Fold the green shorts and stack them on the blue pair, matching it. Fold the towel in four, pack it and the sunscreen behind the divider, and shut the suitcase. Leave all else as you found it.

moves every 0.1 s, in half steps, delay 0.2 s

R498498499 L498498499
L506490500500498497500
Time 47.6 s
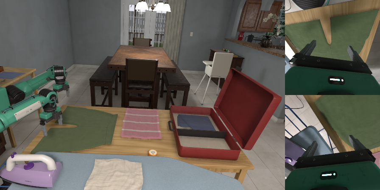C524 R375668478499600500531500595110e326626398 L357659560499600500531501595110e315631639

L520476501499498492500
R496498499 L537458502499496486500e514496493
L551444504497494482500e516492490
L563436506497492479500e515482489
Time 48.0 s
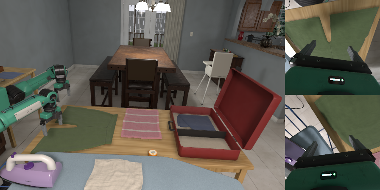C524 R375668478499600500531500595110e326626398 L360656561503600499529500596110e315630638

L567430507498492477500e514472486
L567430507496492476500e510466485
L569428505496492476500e510466485
L569426508496492476500e511468483
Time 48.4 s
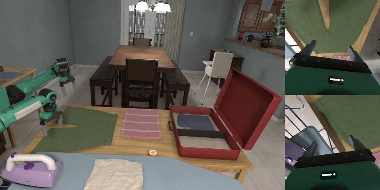C524 R375668478499600500531500595110e326626398 L374642563518598498524498597110e319627636

L570428507496492476500e513468482
L569426505498492475500e511470483
L567426507498492475500e511466481
L569426508496490476500
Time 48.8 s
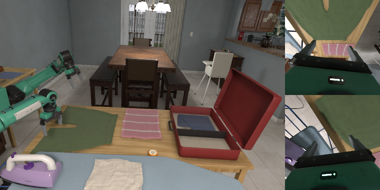C524 R375668478499600500531500595110e326626398 L389627565534594497517497598110e321619633

L567426507496490476500
L567424507496492473500
L567426507496492473500
L569426508496492476500e512466473
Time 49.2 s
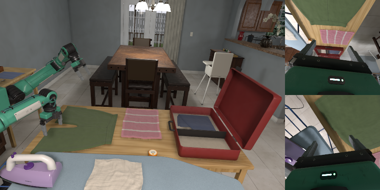C524 R375668478499600500531500595110e326626398 L405612567550587497510497599110e323612628

L567424507496492476500e512464471
L565424507496492476500e514468470
L562428507496492476500e517472470
L553440505498494480500
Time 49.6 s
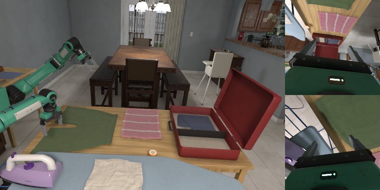C524 R375668478499600500531500595110e326626398 L420596569564576499504499600110e326605623

L539452504499494483500
L523470501499496489500
L507486501
L498494499
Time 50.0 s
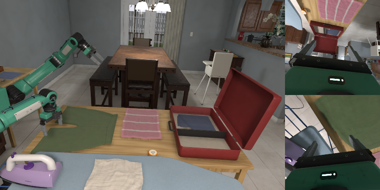C524 R375668478499600500531500595110e326626398 L430585570574568501499500600110e329600617

hold
hold
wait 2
L494496498
hold
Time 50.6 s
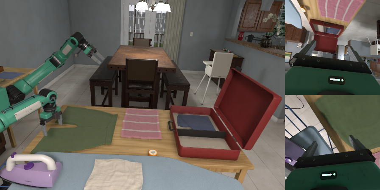C524 R375668478499600500531500595110e326626398 L431585570574567501499500600110e329600617

L494496498
hold
hold
R493502499 L501510490500500503497
R489506501500498500495 L505526481499500507493
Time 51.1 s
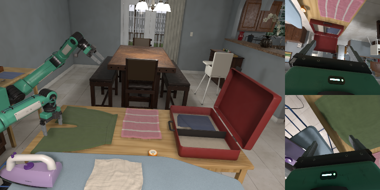C524 R375668478499600500531500595110e326626398 L431584570574567501499500600110e329600617

R484512500500496500500 L512542471499500510500
R482514500500494500496 L517552464500500513493e521496478
R477516502501494498500 L519562459501500517500
R475518502501494498496 L517570454500500518494
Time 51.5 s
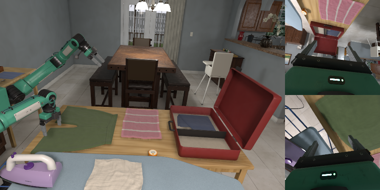C524 R373670478499600500530500596105e326627397 L432590567571570501499500600103e331600615

R473520501500494500500 L519576453500500518500
R473522504499494502496 L519576456500500518494
R473520504500494500500 L517576454499500520500e535504464
R472520502500492500496 L516576453499500520493e535504461
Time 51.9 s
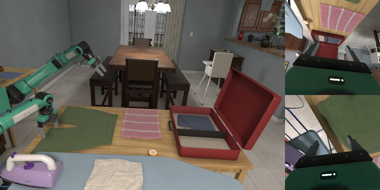C524 R368674479500600501525500597098e326629395 L437605558562579501499500600090e337600610

R473520501500492500500 L514574455500500518500e536508460
R475520502500494500496 L513578456500500518494e539514460
R475520502500494500500 L513578456500500518500e539516460
R473520504500494500497 L512578458499500520494e540518455
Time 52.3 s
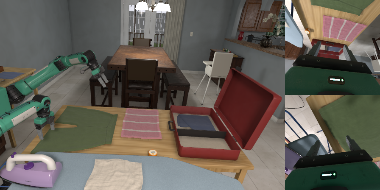C524 R363679479499600500520500598090e326632393 L442622548549587501498500600077e344602603

R472522502500494500500 L510578456499500520500e539522454
R472520502500494500496 L509576458500500518494e539524454
R473518504500492500500 L509576458500500518500e538526451
R475520502500492500496 L508578460500500518500e538530451
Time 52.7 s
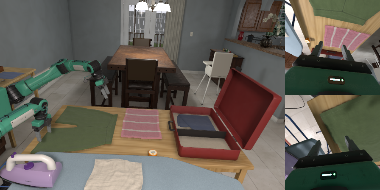C524 R358684480500600500516500599083e326634392 L445639539536593500498500600065e352605594

R475522502500494500500 L508580460500500516500e535532451
R475520502500494500496 L506578458500502513500e534534453
R472520502500494500500 L507578461500500513500e531536453
R472520502501494498496 L504578461500500513500
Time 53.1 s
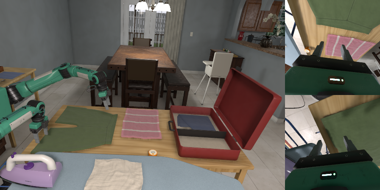C524 R353688481500600500511500599075e326637391 L448656531523597500498500600059e359611585

R475520502501494498500 L504578461500500513500
R475520502500494500496 L504580461500500513500
R473520504500492500500 L504580461500500513500
R473520504500492500497 L504578464501500511500e522542443
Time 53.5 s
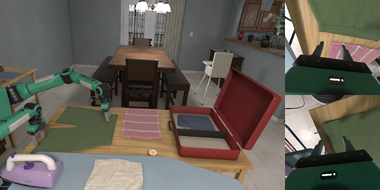C524 R348693482500600500506500600067e326639390 L449674522513599500499500600059e365619576

R476518501500494500500 L500572469499500510500
R479514500500496500500 L499560473501500508500
R483512501500496500500 L500548479499500507500
R487508503 L499534483499500504500
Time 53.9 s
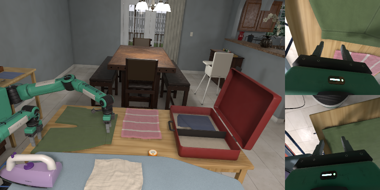C524 R343698482500600500501500600060e326642390 L451691515504600500499500600059e370627566

R492504501 L496518492500500503500
hold
hold
hold
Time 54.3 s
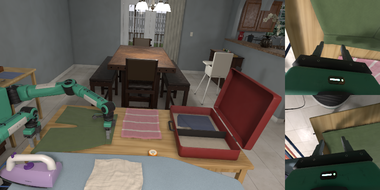C524 R340700483500600500499500600060e326643390 L451699511500600500499500600059e372633561

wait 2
R497498497
hold
R496496499
hold
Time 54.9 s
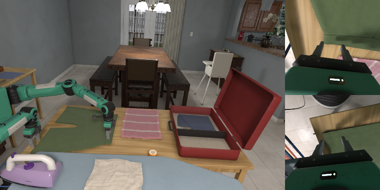C524 R340700483500600500499500600060e326643390 L451699511500600500499500600059e372633561

hold
hold
R500510497 L497508500
R503522497 L497520500
R503530497500498500500 L497528500
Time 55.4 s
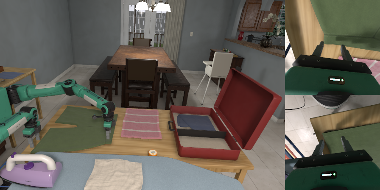C524 R340699483500600500499500600060e326643390 L451699511500600500499500600059e372633561

R503530497e500510500 L496530499
R503528497e500510500 L494528500
R503524497 L494524500
R501514498 L496512499
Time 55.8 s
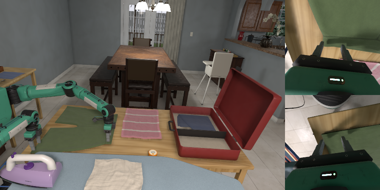C524 R341705482500600500498500600060e326645390 L451705512500600500499500600059e372636561

hold
hold
L497496500
hold
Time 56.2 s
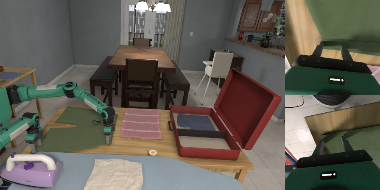C524 R342709482500600500498500600060e326647390 L451709512500600500499500600059e373638561

R498500499 L497500500
R498502499 L497502500
R496504499 L497504497
R496504499 L497504497
R498504499 L496504499
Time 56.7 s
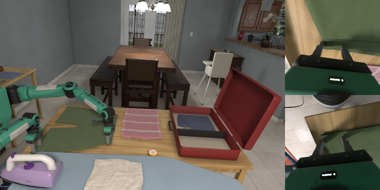C524 R342709482500600500498500600060e326647390 L451709512500600500499500600059e373638561

R498504499 L497504500500500500497
R498504499 L497506500500500500496
R497504500 L497506500
R498504499500500500497 L497506497500500500503
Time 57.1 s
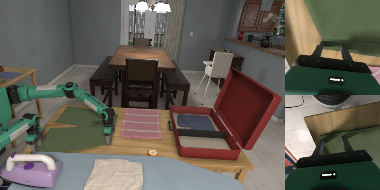C524 R342711482500600500498500600060e326648390 L451711512500600500499500600056e373639561

R498504499500500500490 L497504497500500500496
R499504502500500500490 L497504500
R497506503500500500495 L496504505500500500492
R499504504 L498506506
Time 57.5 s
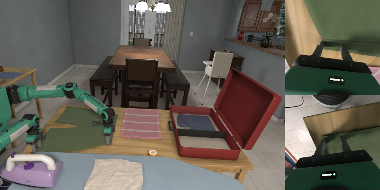C524 R342711482500600500498500600050e326649390 L451711512500600500499500600052e373639561

R499504504500500500494 L498504506500500500495
R498504506 L498504509
R498504506499500502494 L498506509500500500493
R498504506 L498504509
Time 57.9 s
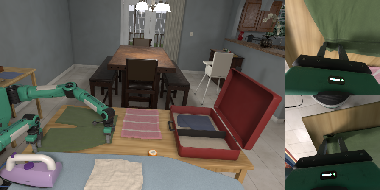C524 R342712483501600500498500600039e326649391 L451711512500600500499500600040e373639562

R498504506500500500495 L496504507500500500495
R498504506 L498504509
R496504505500500500494 L498506509500500500493
R495504506 L498504509
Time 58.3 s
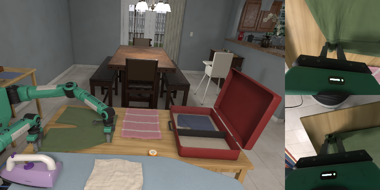C524 R342712484500600500498500600028e327649392 L450711514500600500499500600028e373639563

R496504507499500502494 L499504507500500500495
L499506507
R496504505500500500494 L499504507500500500494
R496504505 L498504509
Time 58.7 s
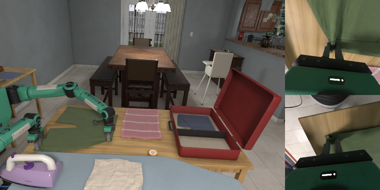C524 R342711485500600500499500600016e327649393 L450711515500600500499500600016e372639564

R496504507500500500494 L498506509500500500496
R496504507 L498506509
R498504506499500502494 L498506509501500498495
R498504506499500502494 L499504510501500498495
